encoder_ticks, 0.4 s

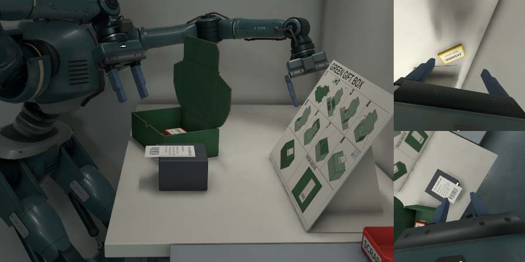R joints 142 48 -111 132 -83 87 -83, 382 -200 209, 47 -18 -87, -34 -94 1, 50. L joints 101 33 -97 47 -77 70 -56, 693 293 133, 39 -19 -90, 87 39 30, 110. Torso joints 249. Base. Camera 981 -1169 487, -39 87 -30, 91 42 2
3659,2599,780,3551,1107,3040,1106,50,3192,2427,944,2582,1172,2843,1409,110,249,0,0,2048

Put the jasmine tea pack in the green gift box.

3658,2599,780,3552,1106,3040,1107,50,3130,2441,946,2622,1228,2688,1776,110,249,0,0,2048
